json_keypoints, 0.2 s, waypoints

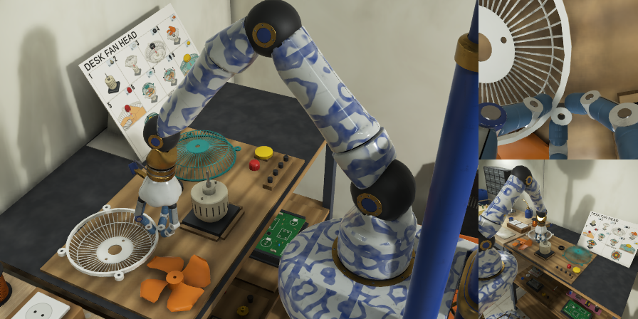R 523 68 46, 10 11 -99, -70 -70 -14, 15, tips 0 -14 146, 13 8 146, -14 8 146. Base. Camera -107 801 960, 39 -69 -61, -88 -47 -4
{"arm": {"points": [511.7, 55.1, 164.4, 535.4, 80.0, 48.2, 511.2, 55.8, 43.2], "thumb": [0.0, -14.2, 146.3], "index": [13.4, 7.7, 146.1], "middle": [-13.8, 8.1, 145.8]}, "base": [0.0, 0.0, 0.000]}

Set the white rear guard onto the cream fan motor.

{"arm": {"points": [511.7, 55.1, 164.4, 536.0, 80.6, 48.3, 510.6, 55.1, 43.1], "thumb": [0.0, 10.4, 131.0], "index": [-16.8, -9.8, 122.7], "middle": [16.5, -9.4, 122.5]}}
